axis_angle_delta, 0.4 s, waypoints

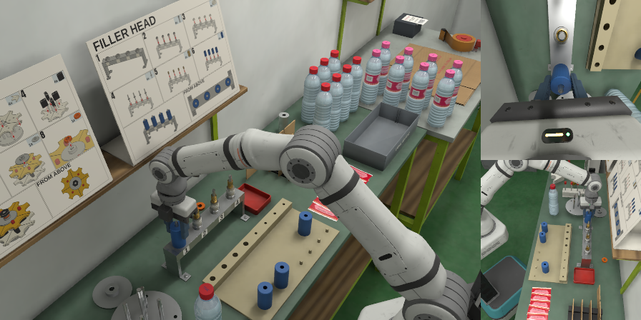R 522 -435 145, 0 0 -100, -69 72 0, 38. Base. Camera 589 449 1084, -21 -75 -63, -96 27 -1

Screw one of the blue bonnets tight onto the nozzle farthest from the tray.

position: 0.0 -0.1 0.0; rotation: -0.01 0.00 -1.00 30.0; gripper: 2.8
